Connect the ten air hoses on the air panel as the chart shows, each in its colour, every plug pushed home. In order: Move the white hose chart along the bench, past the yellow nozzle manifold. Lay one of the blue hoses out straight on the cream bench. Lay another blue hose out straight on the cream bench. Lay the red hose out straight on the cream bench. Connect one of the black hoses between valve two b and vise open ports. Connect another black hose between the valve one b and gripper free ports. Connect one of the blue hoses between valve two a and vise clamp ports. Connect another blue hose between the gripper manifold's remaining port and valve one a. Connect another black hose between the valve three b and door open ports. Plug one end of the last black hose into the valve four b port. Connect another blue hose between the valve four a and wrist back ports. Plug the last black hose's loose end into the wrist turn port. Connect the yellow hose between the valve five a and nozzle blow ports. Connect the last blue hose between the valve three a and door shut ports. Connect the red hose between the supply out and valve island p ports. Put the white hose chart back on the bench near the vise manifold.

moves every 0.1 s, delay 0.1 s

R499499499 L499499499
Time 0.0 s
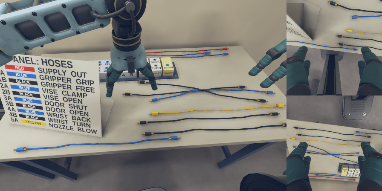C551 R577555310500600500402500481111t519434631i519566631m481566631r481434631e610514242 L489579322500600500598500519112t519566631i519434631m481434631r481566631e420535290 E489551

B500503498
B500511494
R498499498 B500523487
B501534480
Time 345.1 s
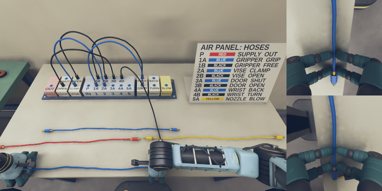C554 R510665276499600500500500600002t519491609i519510609m481511608r481490608e586607268 L381665275500600500500500400003t519509609i519490609m481489609r481510609e370544238 E500554

Rt500501500i500499500 Lt500495500i500505500
Rt500503497i500495496m500495497r500505497 Lt500498498i500503498m500503498r500497498
Rt500506495i500490493m500490494r500510494 Lt500496496i500507495m500508495r500492495
Rt500508494i500488491m500488492r500512492 Lt500493494i500511491m500512492r500488492
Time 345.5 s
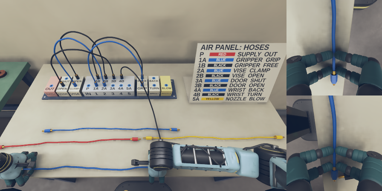C554 R510665276499600500500500600001t519492609i519509609m481510609r481490609e586607268 L381665275501600500500500400001t519508609i519491609m481489609r481510609e370544238 E500554

Li500511492m500512492r500488492
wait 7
R501499500 L501498500
R501494500 L501494500
R501484500 L501483500
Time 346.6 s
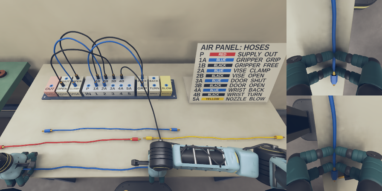C554 R510665276499600500500500600000t519492609i519508609m481509608r481491608e586607268 L381665275500600500500500400000t519508609i519492608m481490609r481509609e370544238 E500554

R500471499t500505497i500492495m500492495r500508495 L501470499t500495497i500508495m500508495r500492495
R500461499t500503498i500495497m500495497r500505497 L502460499t500497498i500505497m500505497r500495497
R500456498i500494496m500494496 L502455498t500496497i500506496m500506496r500494496
R500454499t500505496i500493495m500493495r500507495 L502454499t500495497i500507495m500508495r500493495
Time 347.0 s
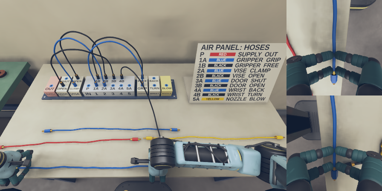C554 R510656276499600500500500600000t519492609i519509609m481510609r481491609e586606268 L381656275500600500500500400000t519508609i519491609m481490609r481509609e371538235 E500554

R500454499i500492494m500492494r500508494e492494516 L502454499t500495496i500508494m500509494r500491494
R500461499t500506496i500491494m500491494r500509494e492492518 L502462499t500494495i500509493m500510493r500490493
R500475499t500507495i500490493m500490493r500510493 L501475499t500493495i500510493m500511492r500489492
Ri500489492m500489492r500511492 Li500511493
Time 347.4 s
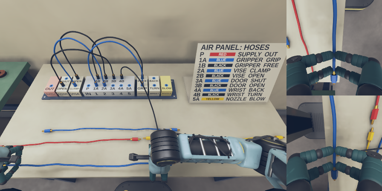C554 R509642276499600501500499600000t519492609i519508609m481510609r481491609e585604273 L382642275500600500500500400000t519507609i519492608m481490609r481509609e375527230 E500554

Rt500506495i500491493m500490493r500509493 L501496499t500494496i500509494m500510493r500491493
Rt500504497i500494496m500494496r500506496 Lt500496497i500506496m500506495r500494495
Rt500503498i500495497m500495497r500505497 Lt500497498i500505497m500505497r500495497
hold
hold
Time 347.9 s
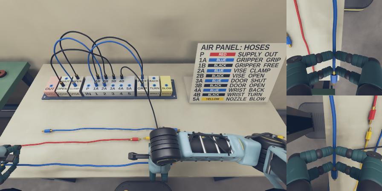C554 R509640276499600500500500600000t519492609i519508609m481510609r481491609e584604274 L382640275500600500500500400000t519508609i519492609m481490609r481509609e376525229 E500554

R500500515501500501500e503489512 L502499516m500506496
R499500530502502503500e507484516 L503499530501498498500
R501499534505505508500 L504498534504496494500
R503498529507508513500 L506497528507492490500t500496497r500494496
R505496523510510517500t500504497i500494496m500494496r500506496 L511494522509490488500t500495497i500507496m500507495r500493495
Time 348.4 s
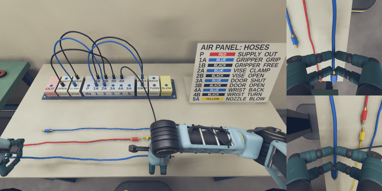C554 R509640283497600502502498600000t519492609i519508609m481510609r481491609e586600278 L382640282503600501502501400000t519508609i519492609m481490609r481509609e374529231 E500554

R507494523512511518500t500505497i500493495m500493495r500507495 L517491520510489486500t500495496i500508494m500508494r500492494
R508493528513511519500t500505496i500492494m500492494r500508494e534490474 L525489525510489485500t500494495m500510493r500491493
R508491535512511519500t500506495i500491493m500491493r500509493 L531488530510489483500t500493495i500510493r500490493
R508490542512512519500i500490492m500490492r500510492 L538486536510489483500i500511492m500511492r500489492
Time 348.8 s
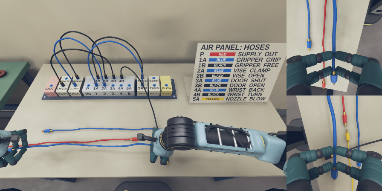C554 R510639291479597515515488598000t519492609i519508609m481510609r481491609e596597272 L387638290516598511514509401000t519508609i519492609m481490609r481509609e374530229 E500554

R508488546512512519500t500507495i500489492m500489492r500511492 L543483539510489482500t500493494
R509488549512511518500 L548481541510489482500
R510488550512511517500 L550481541510490481500
R510488551511510517500 L552482542510490481500i500510492
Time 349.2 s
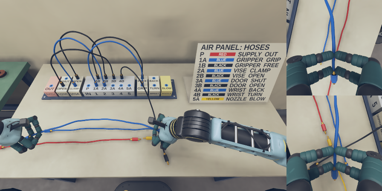C554 R512635306463588530531481593000t519492609i519508609m481509609r481491609e605593265 L400633302533591524528515405000t519508609i519492609m481490609r481509609e372535230 E500554

R510488552511511517500 L552484543510490480500
R509488552511510517500 L552486544510490480500
R509489552512511517500e504497495 L552488544510491479500
R509490552512511517500 L552490543511491479500
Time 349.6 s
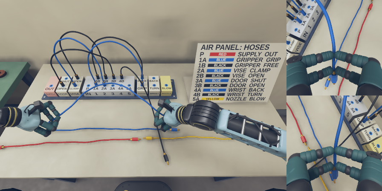C554 R515632323453576545545477586000t519493609i519508609m481509609r481491609e608590262 L417628317547580538542517411000t519508609i519492608m481490609r481509609e370542235 E500554

R509491551511511517500 L552492542512491479500
R509492550511510517500 L550494541512490480500
R508493550511510516500 L550496541512490480500
R508494549511510516500 L548498540513490480500
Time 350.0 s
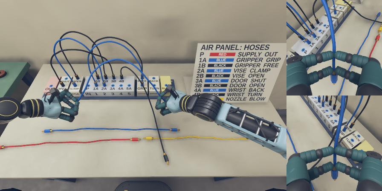C554 R517628340446560559559477577000t519493609i519508609m481509609r481491609e608591262 L433625331559562551555515418000t519508609i519492608m481490609r481509609e369554243 E500554

R507494547511510516500 L548499539513489481500
R506495543510510516500 L543501536513488482500
R504496540510510516500 L540501533513486483500
R503498536510511516500 L534502530512484484500
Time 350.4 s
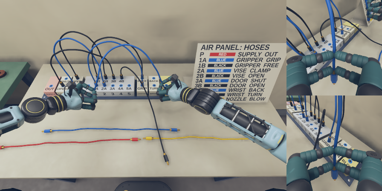C554 R519626356444543571570480568000t519493609i519508609m481509609r481491609e603596262 L449624344564541565566513426000t519508609i519492608m481490609r481509609e373569252 E500554

R501498533510511516500 L529502527511482485500e533568498
R500500528510510515500 L524502524510481486500e537564495
R499501524510510514500 L520503520509480487500e541560492
R498502519509509513500 L516503517508478488500e542551493
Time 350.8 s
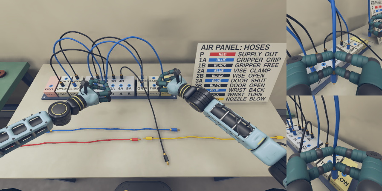C554 R520624367446525580580486558000t519493609i519508609m481509609r481491609e594604261 L459624354557522579580508440000t519507609i519492608m481490609r481509609e382589253 E500554

R496503517508509513500 L514503515507478488500
R494504518507508512500 L512503517505480489500
R491506521506507510500 L511504521504483491500
R486507527 L512506528502488494500
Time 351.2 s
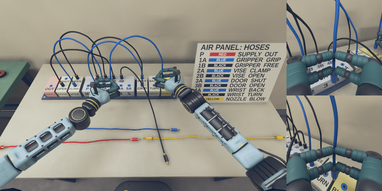C554 R519625374451510587586493550000t519493609i519508609m481509609r481491609e582612259 L463625361540508591592500460000t519507609i519492608m481490609r481509609e395605252 E500554

R481508532 L513508534
R480508534 L513508537
R481507532 L512508534
R486505522 L508505523
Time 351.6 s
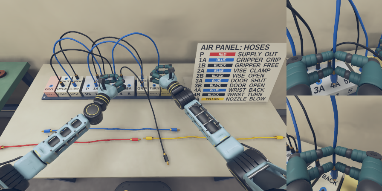C554 R514627384454504589589496546000t519493609i519508609m481509609r481491609e571613266 L467627371530505595595495470000t519507609i519492608m481490609r481509609e407611257 E500554

L505502512
L502500503
Rt500506496i500491493m500491493r500509493 Lt500495496i500507495m500508494r500492494
Rt500504498i500494496m500494496r500506496 Lt500497498i500504498m500505497r500495497
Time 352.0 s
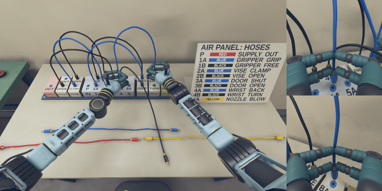C554 R511629390454504589589496546000t519493609i519508609m481509609r481491609e567611272 L469628377530505595595495470000t519507609i519492608m481490609r481509609e412612261 E500554

Rt500503498i500495497m500495497r500505497
Lm500506496
hold
R499499499 Li500505497
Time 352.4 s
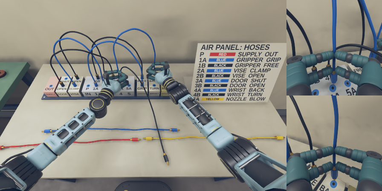C554 R511629390454505589589496546000t519492609i519508609m481509609r481490609e567611272 L469628377530505595595495470000t519508609i519492609m481490610r481509609e412612261 E500554

hold
hold
hold
R502503498499500503500 L501504498502500503500
